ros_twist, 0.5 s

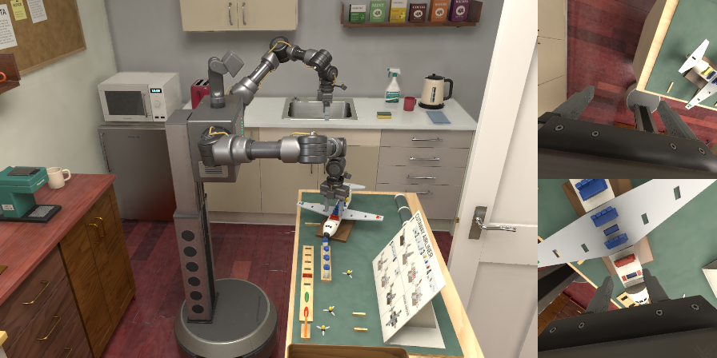R 534 -168 141, 0 0 -100, 88 -48 0, 51. L 525 356 383, 0 0 -100, 0 -100 0, 110. Base. Camera 377 -1685 1080, -6 88 -46, 100 6 -2

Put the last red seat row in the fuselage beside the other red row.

right_twist: {linear: {x: -0.079, y: -0.190, z: 0.025}, angular: {x: -0.01, y: -0.01, z: -1.87}}
right_gripper: {position: 0.051}
left_twist: {linear: {x: 0.000, y: 0.000, z: 0.000}, angular: {x: 0.00, y: 0.00, z: 0.00}}
left_gripper: {position: 0.110}
cmd_vel: {linear: {x: 0.000, y: 0.000}, angular: {z: 0.000}}
